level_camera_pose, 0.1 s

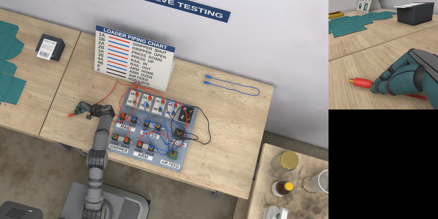R -445 1954 570, -71 62 -34, -43 0 90, 0, tips 14 34 106, 14 47 106, 6 37 57. Base. Camera 1957, 2 96 29, 100 -2 0
R389989393429562466457500590000t500500500i500500500m500500500 B500500500

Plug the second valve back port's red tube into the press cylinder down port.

R389989393429562466457501590000t499511496i502489496m500500499
